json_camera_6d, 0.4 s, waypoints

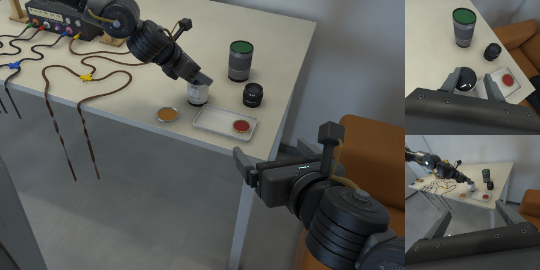R 112 25 593, -23 -38 90, 97 -13 20, 102. L -3 -163 990, 59 24 77, 53 61 -59, 55. Camera 686, 3 -71 -71
{"right": {"position": [0.112, 0.025, 0.593], "rotation": [-0.038, -0.916, -0.399, 0.972, -0.126, 0.197], "gripper": 0.102}, "left": {"position": [-0.003, -0.163, 0.990], "rotation": [0.612, -0.755, -0.233, 0.528, 0.611, -0.590], "gripper": 0.055}}

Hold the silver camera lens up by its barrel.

{"right": {"position": [0.112, 0.025, 0.593], "rotation": [-0.037, -0.915, -0.401, 0.972, -0.126, 0.198], "gripper": 0.102}, "left": {"position": [-0.011, -0.166, 1.007], "rotation": [0.609, -0.759, -0.231, 0.535, 0.608, -0.587], "gripper": 0.086}}
